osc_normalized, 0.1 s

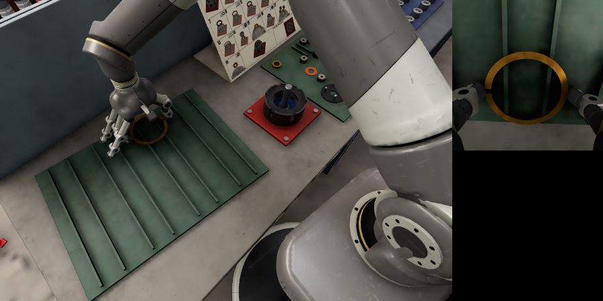R 648 189 31, 0 0 -100, -1 100 0, 109, tips 0 -69 176, 30 124 157, 0 63 178, -30 120 161. Base. Camera 137 269 670, 41 -29 -86, -60 -80 -2

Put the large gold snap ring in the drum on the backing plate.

[0.000, 0.000, 0.000, 0.000, 0.000, 0.000, -0.21, 0.000, 0.000, 0.000, 0.000, -0.009, 0.009, 0.000, 0.009, 0.003, 0.000, -0.021, 0.013, 0.000, 0.000, 0.000]
